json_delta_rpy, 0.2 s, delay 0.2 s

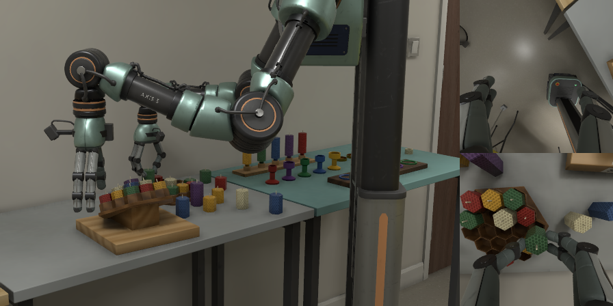R 508 -379 95, 0 0 -100, 73 68 0, 29, tips 0 -23 145, 12 23 146, -12 23 146. L 497 411 248, 0 0 -100, 0 -100 0, 126, tips 0 75 145, 12 -74 147, -12 -74 147. Base. Camera 206 1664 608, 3 -98 -22, -100 -3 1

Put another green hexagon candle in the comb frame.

{"right": {"position": {"x": 0.0, "y": 0.1, "z": -8.1}, "rotation": {"roll": 0.0, "pitch": 0.0, "yaw": -1.1}, "grip": 0.11}}
